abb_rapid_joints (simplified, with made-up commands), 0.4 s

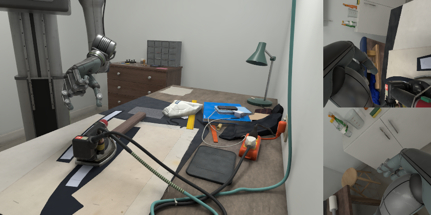R joints -8 54 110 27 -44 130, 595 -557 310, 78 49 -39, 33 -85 -42, 114, tips 18 -13 147, 25 124 148, 5 125 149, -15 125 145, -33 123 122. L joints -13 4 125 34 -66 -86, 476 224 173, 62 17 -77, -31 95 -5, 47, tips 18 -11 148, 18 -101 149, 7 -52 88, -12 -48 78, -26 -46 71. Torso joints 919. Camera 1166 246 375, -90 31 -30, 31 95 4
T_ROB_R: MoveAbsJ [-7.7,54.5,110.0,27.3,-43.7,129.6], v10, fine, tool0;
T_ROB_R: g_MoveTo 114.2;
T_ROB_R: Set_thumb [17.8,-12.6,147.0];
T_ROB_R: Set_index [25.1,124.1,148.4];
T_ROB_R: Set_middle [4.7,124.6,149.1];
T_ROB_R: Set_ring [-14.9,125.1,144.7];
T_ROB_R: Set_little [-33.4,122.9,122.4];
T_ROB_L: MoveAbsJ [-13.1,3.7,125.1,34.2,-66.3,-86.4], v10, fine, tool0;
T_ROB_L: g_MoveTo 47.2;
T_ROB_L: Set_thumb [17.7,-11.1,148.1];
T_ROB_L: Set_index [18.1,-100.5,149.4];
T_ROB_L: Set_middle [7.5,-51.7,88.2];
T_ROB_L: Set_ring [-12.0,-48.2,78.2];
T_ROB_L: Set_little [-25.5,-46.4,70.9];
Set_torso [918.9];

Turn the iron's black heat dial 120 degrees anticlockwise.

T_ROB_L: MoveAbsJ [-12.8,3.5,124.8,35.1,-67.2,-87.3], v20, fine, tool0;
T_ROB_L: g_MoveTo 47.5;
T_ROB_L: Set_thumb [17.9,-10.3,148.3];
T_ROB_L: Set_index [18.2,-100.5,149.4];
T_ROB_L: Set_middle [7.5,-52.2,87.8];
T_ROB_L: Set_ring [-12.0,-48.2,78.3];
T_ROB_L: Set_little [-25.2,-46.4,70.9];
